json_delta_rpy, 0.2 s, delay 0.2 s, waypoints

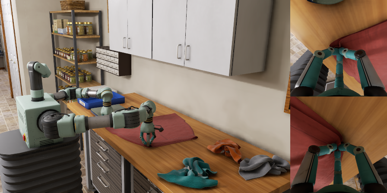R 598 -191 15, 0 1 -100, -100 0 0, 4, tips 0 -13 143, 7 3 143, -10 2 144. L 525 221 14, 0 0 -100, 100 1 0, 0, tips 0 8 144, 4 -2 142, -6 0 142. Base. Camera -254 -1470 765, 52 81 -28, 84 -54 1

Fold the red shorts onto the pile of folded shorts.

{"right": {"position": {"x": 0.4, "y": -1.3, "z": 5.4}, "rotation": {"roll": -0.2, "pitch": 0.1, "yaw": -0.1}, "grip": 0.14, "thumb": {"thumb_x": 0.0, "thumb_y": 20.2, "thumb_z": -12.9}, "index": {"index_x": -26.7, "index_y": -14.6, "index_z": -22.7}, "middle": {"middle_x": 30.6, "middle_y": -14.3, "middle_z": -24.7}}, "left": {"position": {"x": 0.4, "y": 1.0, "z": 6.3}, "rotation": {"roll": -0.1, "pitch": -0.3, "yaw": 0.2}, "grip": 0.17, "thumb": {"thumb_x": 0.0, "thumb_y": -21.1, "thumb_z": -14.5}, "index": {"index_x": -24.8, "index_y": 14.0, "index_z": -22.2}, "middle": {"middle_x": 26.4, "middle_y": 11.2, "middle_z": -21.6}}, "base": {"forward": -0.1, "left": 0.0, "turn_left": 0.0}}
